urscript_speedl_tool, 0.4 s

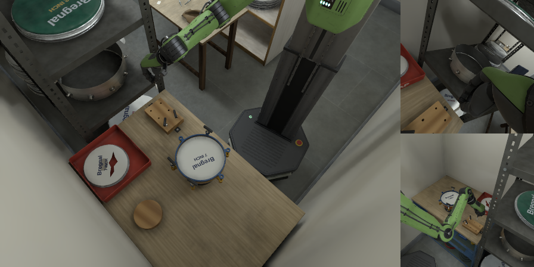R -183 878 694, -1 100 -1, -89 0 45, 5, tips 15 36 124, 24 56 125, 7 56 125, -10 42 56. Base. Camera 1116, 0 89 46, 100 0 0

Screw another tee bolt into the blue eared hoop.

speedl(in_tool([0.064, -0.079, -0.006, 0.05, -0.01, -0.52]), a=5)
rq_move(255)
set_thumb([0.000, 0.000, 0.000])
set_index([0.000, 0.000, 0.000])
set_middle([0.000, 0.000, 0.000])
set_ring([0.000, 0.000, 0.000])
set_base([0.000, 0.000, 0.000])
